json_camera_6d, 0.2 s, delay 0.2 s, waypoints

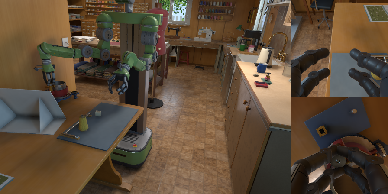R -707 -102 1481, -4 91 40, -75 -29 59, 0, tips 19 -7 148, 18 2 145, -18 11 148, -18 2 144. L -174 -38 1138, -29 82 -49, -95 -17 28, 32, tips 18 23 147, 18 -24 147, -18 -24 146, -18 24 147. Base. Camera 706, 5 -92 -40
{"right": {"position": [-0.707, -0.102, 1.481], "rotation": [-0.658, 0.281, -0.699, -0.752, -0.290, 0.592], "gripper": 0.000, "thumb": [0.019, -0.007, 0.148], "index": [0.018, 0.002, 0.145], "middle": [-0.018, 0.011, 0.148], "ring": [-0.018, 0.002, 0.144]}, "left": {"position": [-0.174, -0.038, 1.138], "rotation": [-0.146, -0.542, -0.828, -0.946, -0.167, 0.277], "gripper": 0.032, "thumb": [0.018, 0.023, 0.147], "index": [0.018, -0.024, 0.147], "middle": [-0.018, -0.024, 0.146], "ring": [-0.018, 0.024, 0.147]}, "base": [0.000, 0.000, 0.000]}

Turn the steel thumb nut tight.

{"right": {"position": [-0.708, -0.101, 1.480], "rotation": [-0.657, 0.280, -0.699, -0.753, -0.289, 0.592], "gripper": 0.113, "thumb": [0.019, -0.069, 0.148], "index": [0.018, 0.063, 0.150], "middle": [-0.018, 0.068, 0.149], "ring": [-0.018, -0.068, 0.149]}, "left": {"position": [-0.173, -0.037, 1.138], "rotation": [-0.143, -0.541, -0.829, -0.947, -0.169, 0.273], "gripper": 0.032, "thumb": [0.018, 0.023, 0.147], "index": [0.018, -0.025, 0.146], "middle": [-0.018, -0.024, 0.146], "ring": [-0.018, 0.024, 0.147]}, "base": [0.000, 0.000, 0.000]}
